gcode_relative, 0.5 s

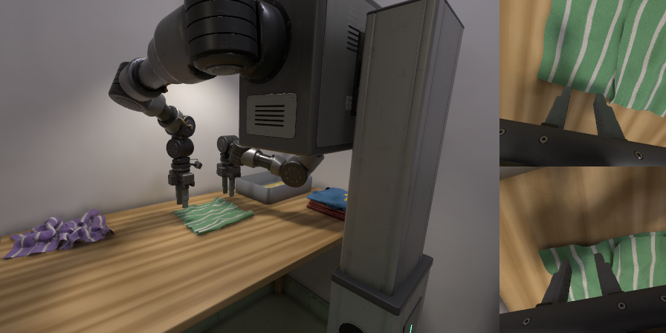R 553 -121 61, 0 0 -100, -100 0 0, 34. L 555 93 62, 0 0 -100, -100 0 0, 34. Base. Camera -257 497 391, 72 -66 -21, -67 -74 2

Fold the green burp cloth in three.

T1 G91 G1 X40.8 Y-5.0 Z-9.6 A0.0 B0.7 C0.0 S36.9
T2 G91 G1 X43.8 Y-3.8 Z-9.3 A-0.1 B0.9 C0.1 S36.6
